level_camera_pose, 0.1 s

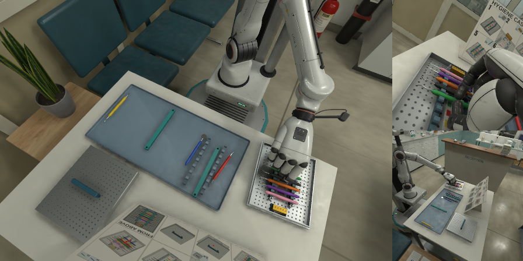R 327 665 191, -6 94 -34, -41 -33 -85, 0, tips 24 55 154, 26 79 157, 9 64 89, -14 61 80, -31 60 73. Base. Camera 682, 4 88 47, 100 -4 0
R582666298494594466459467415000t500500500i500500500m500500500r500500500l500500500 B500500500

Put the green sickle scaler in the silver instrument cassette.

R581666298494594466459467415001t501507497i501494497l501500501
